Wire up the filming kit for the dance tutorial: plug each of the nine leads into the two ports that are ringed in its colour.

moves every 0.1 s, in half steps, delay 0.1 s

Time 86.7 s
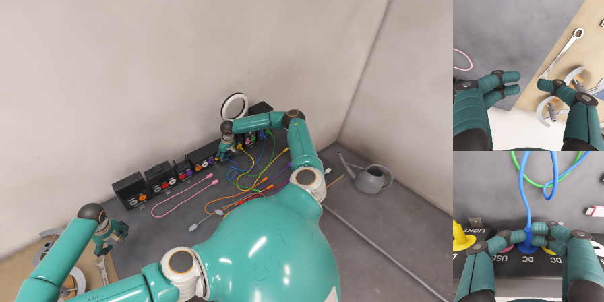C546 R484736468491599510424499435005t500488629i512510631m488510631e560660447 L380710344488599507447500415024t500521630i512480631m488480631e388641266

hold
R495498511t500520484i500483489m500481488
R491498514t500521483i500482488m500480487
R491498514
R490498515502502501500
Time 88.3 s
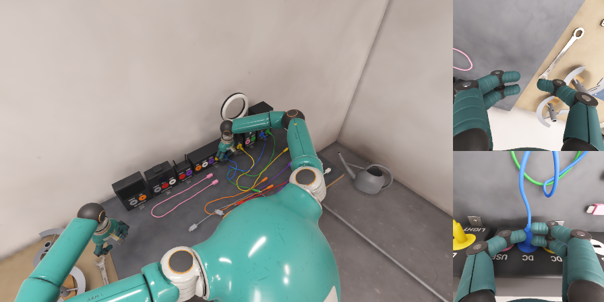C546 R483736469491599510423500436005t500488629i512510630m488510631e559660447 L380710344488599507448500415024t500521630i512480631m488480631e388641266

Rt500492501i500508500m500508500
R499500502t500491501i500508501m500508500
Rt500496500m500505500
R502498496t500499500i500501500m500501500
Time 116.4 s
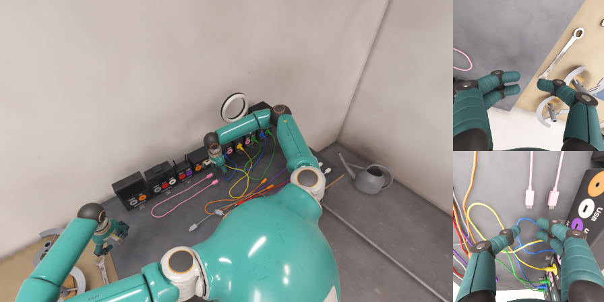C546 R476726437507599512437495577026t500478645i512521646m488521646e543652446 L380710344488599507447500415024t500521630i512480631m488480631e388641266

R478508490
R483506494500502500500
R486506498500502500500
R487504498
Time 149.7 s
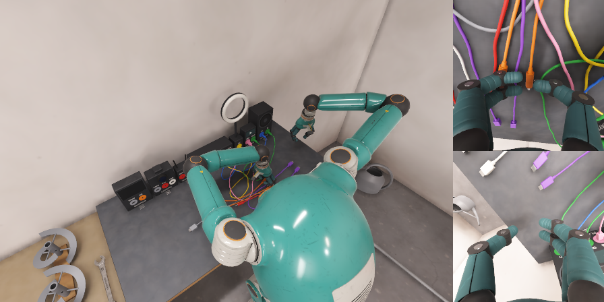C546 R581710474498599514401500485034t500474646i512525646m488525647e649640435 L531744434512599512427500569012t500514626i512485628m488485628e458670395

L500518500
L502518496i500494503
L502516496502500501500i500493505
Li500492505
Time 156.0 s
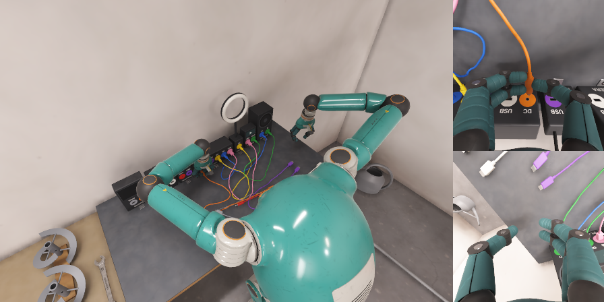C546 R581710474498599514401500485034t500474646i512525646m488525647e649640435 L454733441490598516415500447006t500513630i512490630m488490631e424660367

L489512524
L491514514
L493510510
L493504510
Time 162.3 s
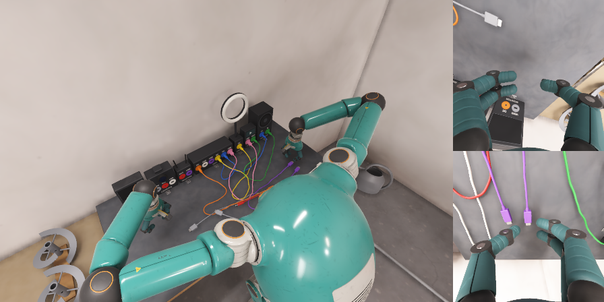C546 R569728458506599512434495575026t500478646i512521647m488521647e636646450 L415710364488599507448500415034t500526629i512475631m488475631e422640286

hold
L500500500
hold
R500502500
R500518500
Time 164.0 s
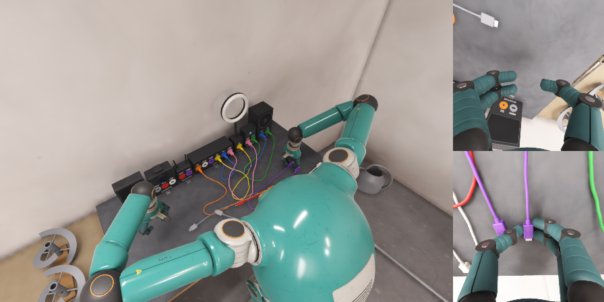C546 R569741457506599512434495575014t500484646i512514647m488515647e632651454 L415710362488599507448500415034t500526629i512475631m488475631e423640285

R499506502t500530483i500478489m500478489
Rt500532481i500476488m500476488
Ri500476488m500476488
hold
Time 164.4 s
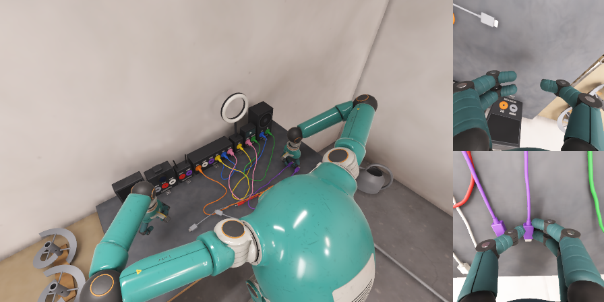C546 R569742458506599512434495575010t500486644i512513646m488513646e632651454 L415710362488599507448500415034t500526629i512475631m488475631e423640285

hold
R497482501
R494462499500498500500
R481444498500492500500t500528484i500478489m500477489
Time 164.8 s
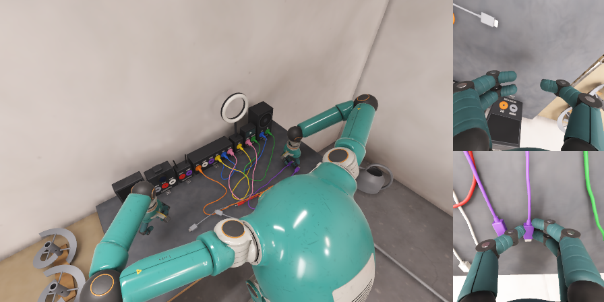C546 R568739458506599512434494575010t500487644i512513646m488513646e633651454 L415710362488599507448500415034t500526629i512475631m488475631e423640285

R462438495500484500500t500522489i500482492m500482492
R437438492500472500500i500483492
R415444488500462500500t500521489
R401464484500456500500
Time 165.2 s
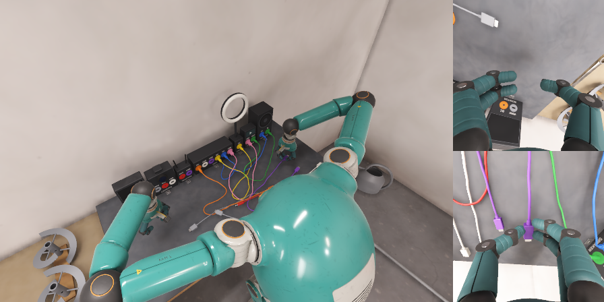C546 R558726456503599513423494564010t500486644i512514646m488513646e629648455 L415710362488599507448500415034t500526629i512475631m488475631e423640284

R395484484500452500500e401504542
R392496484500448500500e399506536
R392498484500444500500e400510528
R395500484499442502500e405512519
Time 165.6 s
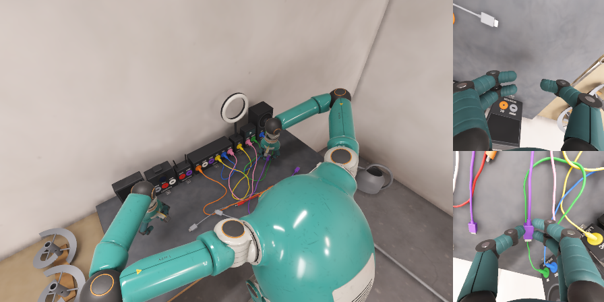C546 R535723453499599513405495531010t500486644i512514646m488513646e609649464 L414710362488599507448499415034t500526629i512475631m488475631e423640285

R392500484501442503500
R392502484501442503500
R392500484501444503500
R392500484500446500500
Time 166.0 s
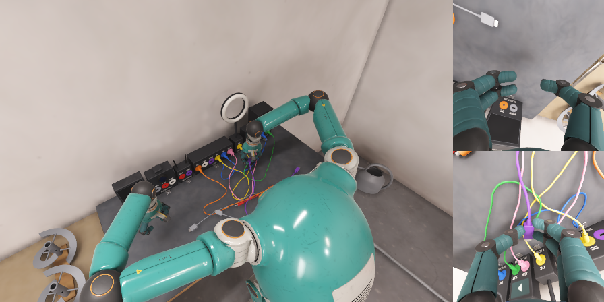C546 R512723449493599511401494488010t500486644i512514646m488513646e588652467 L414710362488599507448499415034t500526629i512475631m488475631e423640285

R392502484500448500500t500523489i500481492e404512488
R394506485501454503500e411510482
R398512487501460503500t500521490i500482492e415516478
R410518493501468503500t500524488i500480491m500480491e425520476
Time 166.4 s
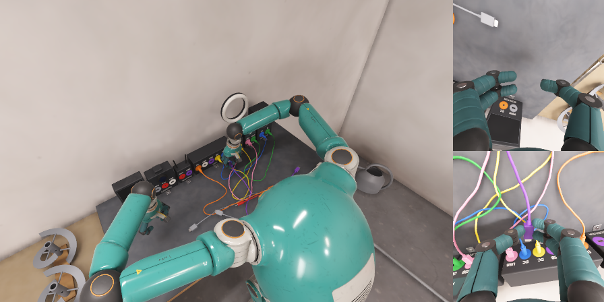C546 R488723445489599508412494453010t500486645i512514646m488513646e567654464 L414710362488599507448500415034t500526629i512475631m488475631e423640285

R428524502502476501500t500527485i500477489m500477489
R455520512502486501500t500530482i500475487m500475487
R475514515t500528485i500477489m500477489
R490506513t500525487i500479490m500479490
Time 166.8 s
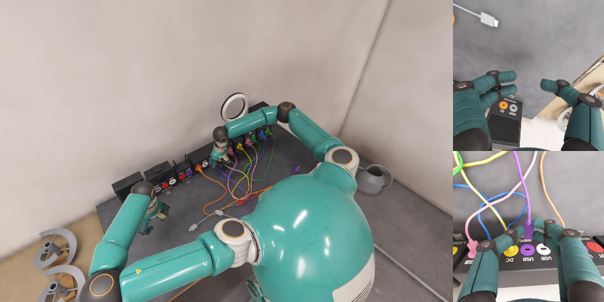C546 R474728446488599506420494440010t500487644i512513646m488513646e554659459 L414710362488599507448500415034t500526629i512475631m488475631e423640285

R496502505t500521490i500482492m500482492
hold
R500500500
hold
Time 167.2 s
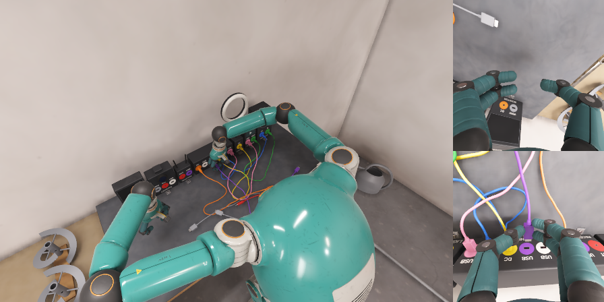C546 R473728447488599506420494440010t500486645i512513646m488513646e553660459 L415710362488599507448500415034t500526629i512475631m488475631e423640285

hold
hold
hold
R494502513499500502500
R491504524498498504500
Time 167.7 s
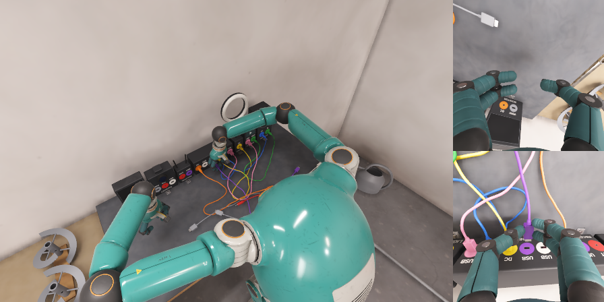C546 R473728447487599506420494440010t500486645i512513646m488513646e553660459 L415710362488599507448500415034t500526629i512475631m488475631e423640285

R489508524
R490510522499498502500
R490512517
R492512512
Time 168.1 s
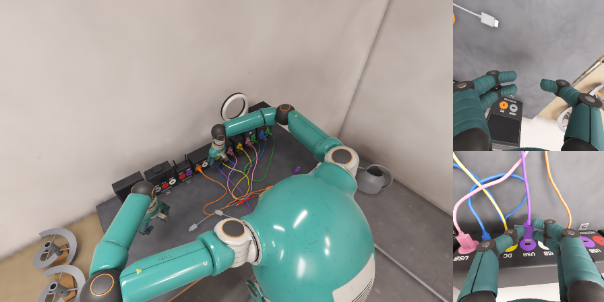C546 R471730452486599505421492439010t500486645i512513646m488513646e553662459 L415710362488599507448500415034t500526629i512475631m488475631e423640285

R493510510
R495506511
R495502511
R494502508
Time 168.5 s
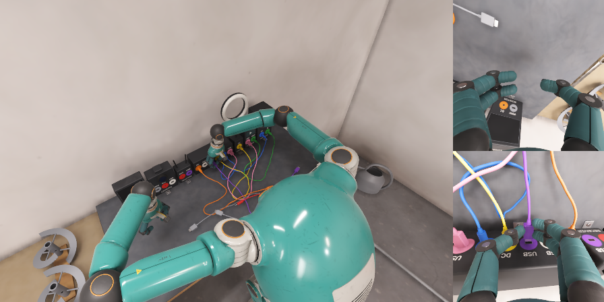C546 R470732455485599505421491439010t500486645i512513646m488513646e552663458 L414710362488599507448500415034t500526629i512475631m488475631e423640285

R494500508
R493500510t500523488i500481491m500481491
R493500514t500526487i500478490m500478490
R492500516t500528484i500476488m500476488
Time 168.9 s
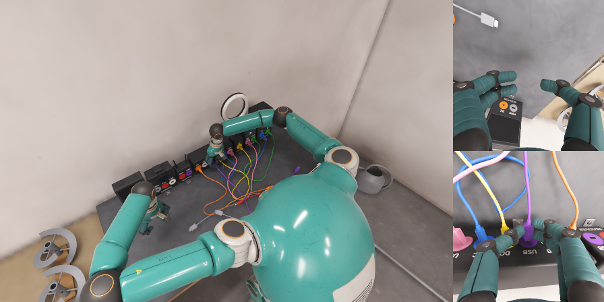C546 R468732456486599505422491439010t500486645i512514646m488513646e551664458 L415710362488599507448500415034t500526629i512475631m488475631e423640284

Rt500530483i500475487m500475487
hold
Rt500529483
hold
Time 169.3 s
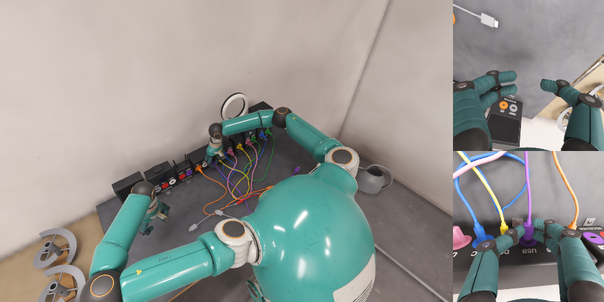C546 R468732456486599504422491438010t500487645i512514646m488513646e550664458 L415710362488599507448500415034t500526629i512475631m488475631e423640284

R495500515t500531481i500473486m500474486
R491500518t500533480i500472485m500472485
R490500522i500471485
R490500522t500534478i500472485
hold
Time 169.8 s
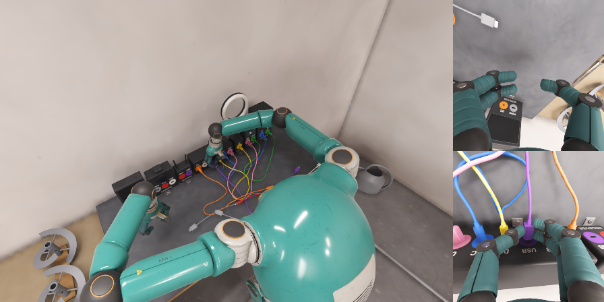C546 R468732456486599504422491438009t500487644i512514646m488513646e549664457 L415710362488599507448500415034t500526629i512475631m488475631e423640285

R495500515
R499502506
hold
R499500506
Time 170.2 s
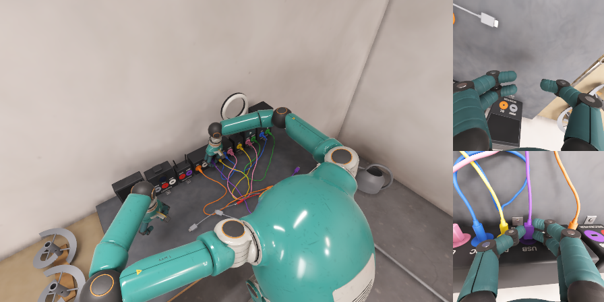C546 R467732457486599504422491439009t500487644i512514646m488513646e550664457 L415710362488599507448500415034t500526629i512475631m488475631e423640285

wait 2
R500500504t500518491i500485494m500485494 Lt500498500i500501500
R501500503t500501500i500499500m500499500 L503502504t500492498i500505498m500505498
R502500501t500499500i500501500m500501500 L519504511500506500500t500495500i500503500m500503500
Rt500497500i500502500m500502500 L543506521500514500500t500495498i500504498m500505498
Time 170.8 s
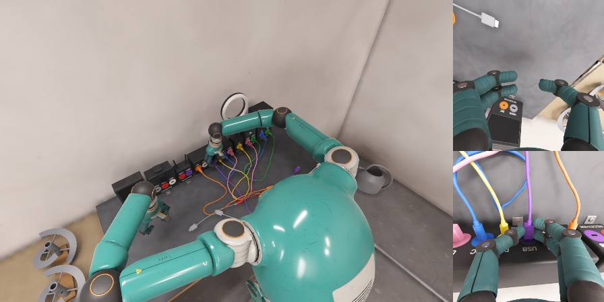C546 R467732457485599505422491439012t500486645i512515647m488515647e550664458 L415710363488599507448500415028t500522629i512477630m488477630e423640285

Rt500497499i500503499m500503499 L571510533500528500500t500489495i500510496m500510496
R502498501m500503499 L591514545502540501500t500501500i500502500m500502500
R508480497t500498500i500503500 L600516550502548501500t500494498i500507498m500507498
R516462494t500496500i500504500m500504500e515470510 L604516551500554500500t500506504i500496503m500496503e472510588
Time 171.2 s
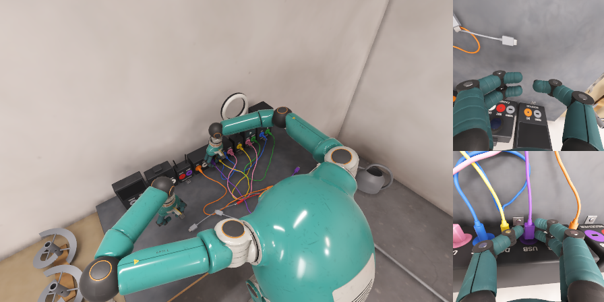C546 R468731457486599505421492439018t500483644i512518646m488518646e550664458 L432713371489599510429499430016t500516626i512483628m488483628e418642293

R533456496500502500500t500493501i500506501m500507501 L601516559501562498500i500497502e475510605
R555462500500506500500t500493501 L598516564501568498500e480516617
R580472509498508499500i500504500 L599518562503570499500e488518618
R604486514499510497500t500497501m500502500 L606520557503572499500t500501500e500520626
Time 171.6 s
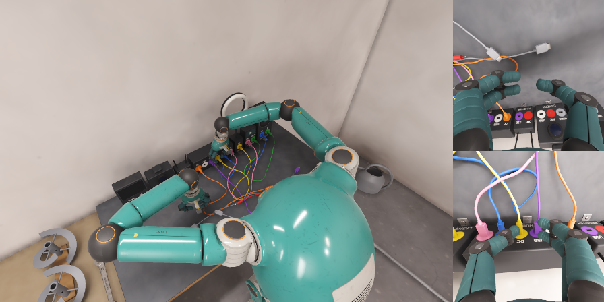C546 R477723457485599506420492441030t500476645i512523647m488524647e558657461 L454716385495599514404499470022t500520630i512481630m488481630e413644315

R616484517501514498500 L610516548501574498500
R618486516502516496500 L610516539501574498500
R620484517500518496500 L608516542503574499500
R622486518500520496500 L607518550501574498500
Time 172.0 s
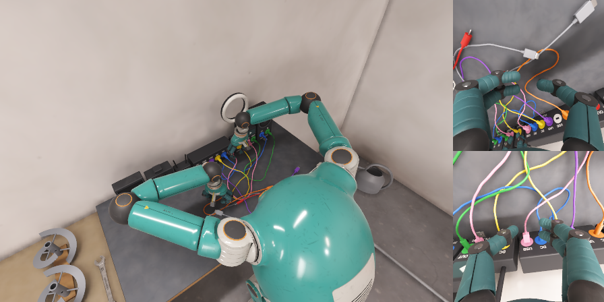C546 R503719461488599509414494450033t500474646i512525646m488525647e580653466 L479720395504599515403500526023t500521629i512480630m488480630e414649342

R621486520502520496500 L607516555501572498500e555520617
R623486521502520496500 L609516556502570496500e566516609
R621486520500520496500 L607516555502566496500
R619486519500520496500 L605518554501560498500
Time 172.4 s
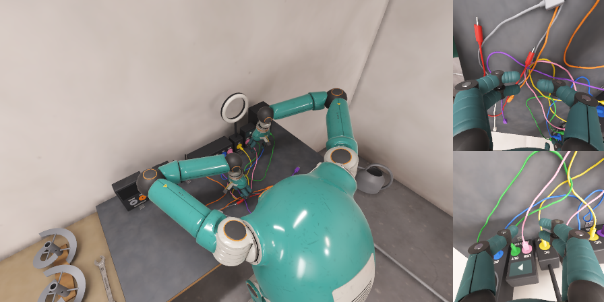C546 R529716465491599512407496464034t500474646i512525646m488525647e605649465 L503724407512599511430500572023t500521629i512480630m488480630e426654369

R622486518500520496500 L605522554501556498500
R620484517500518496500 L601522552501548498500
R619484519502516496500 L588524544501536498500
R615486519501514498500 L571524536501526498500e566516542
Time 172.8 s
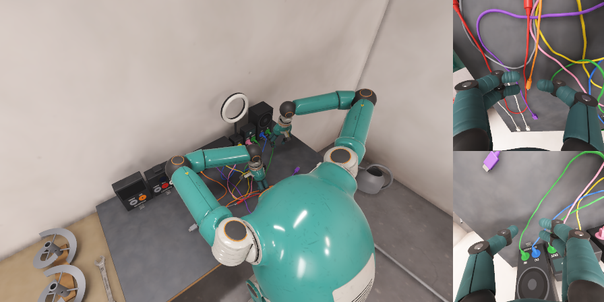C546 R556713469495599513403498477034t500474646i512525646m488525647e629645454 L526729419516599505464501593023t500521629i512480630m488480630e445660387

R603488516499512497500 L550518526503514499500
R587490512499508497500 L530512516503504499500
R561490511501504498500 L515506510
R539496505
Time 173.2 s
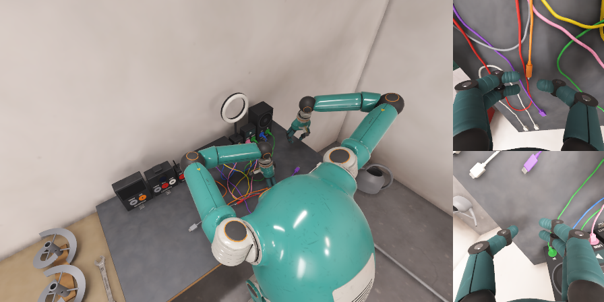C546 R577711472497599513401499485034t500474646i512525646m488525647e646641439 L536732424516599505472500596023t500521629i512480630m488480630e456663394

R521498503
L500500500
R499500502
hold
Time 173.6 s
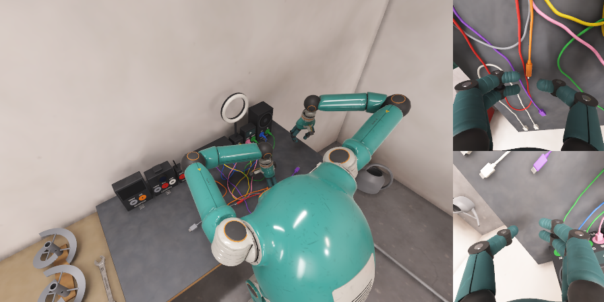C546 R581710473498599513401500485034t500474646i512525646m488525647e649640435 L536733424517598505472500596023t500521629i512480630m488480630e457663394

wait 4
L500498500
hold
hold
hold
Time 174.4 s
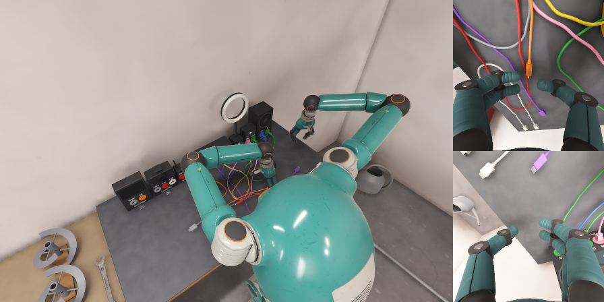C546 R581710473498599513401500485034t500474646i512525646m488525647e649640435 L536732424517598505472500596023t500521629i512480630m488480630e457663395

L502520501500498500500
L505540503500496500500
L505544503
L504540500
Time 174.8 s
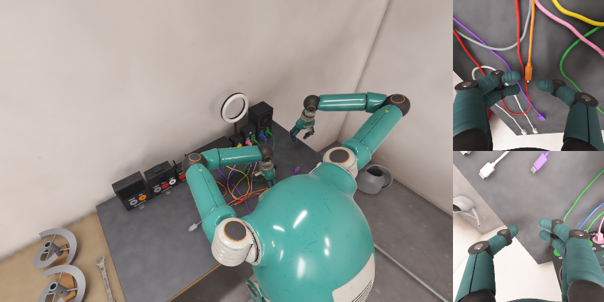C546 R581710473498599513401500485034t500474646i512525646m488525647e649640435 L537738424516599505470500595023t500521629i512480630m488480630e458666395

L503534499
L500528500
L500516500
L502504501
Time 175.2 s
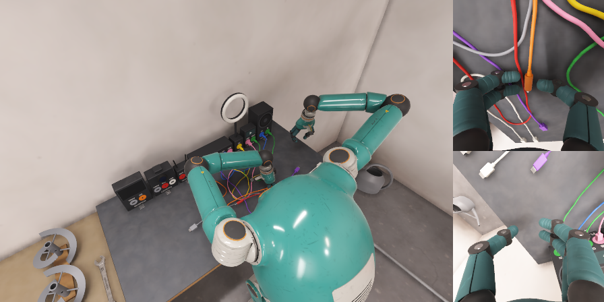C546 R581710473498599513401500485034t500474646i512525646m488525647e649640435 L537745424516599505470500595023t500521629i512480630m488480630e459671395

L499500506
L496500514
L493500519
L493498523
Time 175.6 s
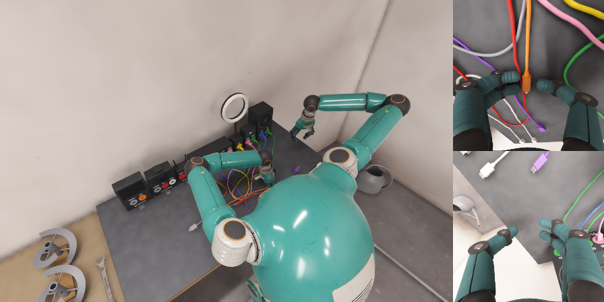C546 R581710473498599513401500485034t500474646i512525646m488525647e649640435 L536745426516599505470500595023t500521629i512480630m488480630e459671395

L495500520
L497502516
L498506508
L499510502t500495500m500504500
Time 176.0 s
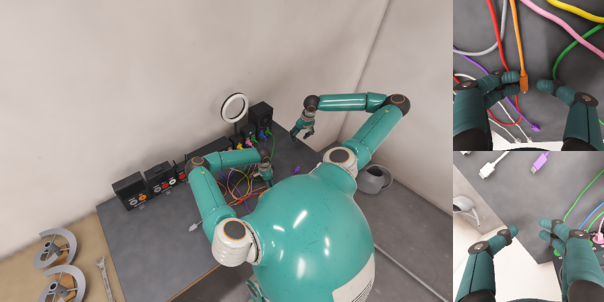C546 R581710473498599513401500485034t500474646i512525646m488525647e649640435 L535745430516599505470500595023t500521629i512480630m488480630e460671395

L500510500m500505500
L500506500t500495500
Lt500497500m500505500
Lt500497500m500505500
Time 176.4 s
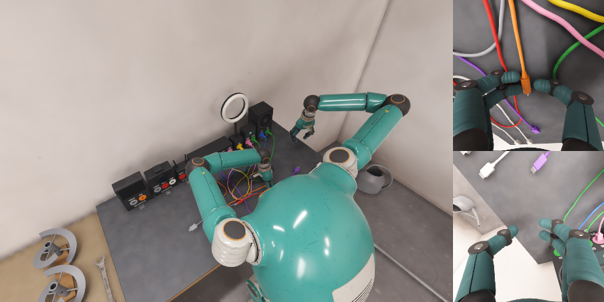C546 R581710473498599513401500485034t500474646i512525646m488525647e649640435 L535746430516599505470500595016t500516629i512480630m488484630e460672395

L499504502m500505500
Lt500497500i500499501m500505500
Lt500497500m500505500
Lt500498498i500502500m500503498
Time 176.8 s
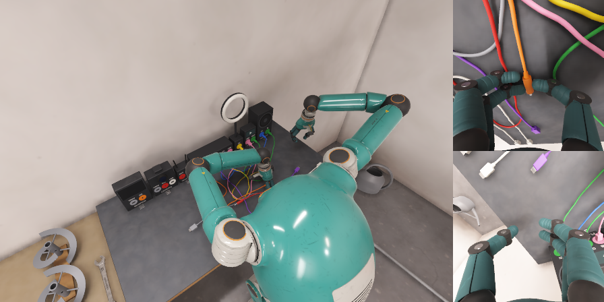C546 R581710473498599513401500485034t500474646i512525646m488525647e649640435 L535746430516599505470500595012t500513630i512480629m488489631e460672395

Lt500491494i500509498m500509495
Lt500484489i500515494m500514491
Lt500483487i500515493m500516490
Lt500483487i500513494
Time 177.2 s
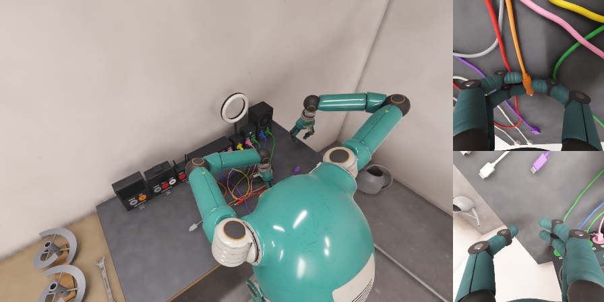C546 R581710473498599513401500485034t500474646i512525646m488525647e649640435 L535747430516599505470500595007t500512629i512485628m488490630e460672395

L500498500t500483487m500517490
L500480500
L499460502t500483488i500511495m500516491e496470500
L500456500t500486491i500508497m500514493e497468501
